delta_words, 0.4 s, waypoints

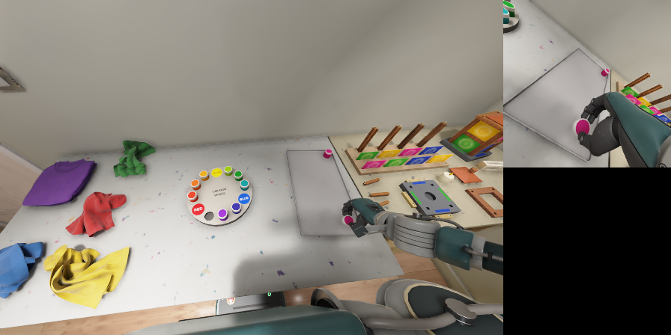R 337 568 212, 1 100 1, -1 -1 100, 21, tips 14 30 123, 24 67 124, 6 66 124, -9 41 58, -21 41 52. Base. Camera 654, 0 79 61, 100 0 0

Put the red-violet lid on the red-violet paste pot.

R right 13 up 19 away 95 tipaway 0 close 13t501501499i499499500m500501500r499502498l500500500 B500500500
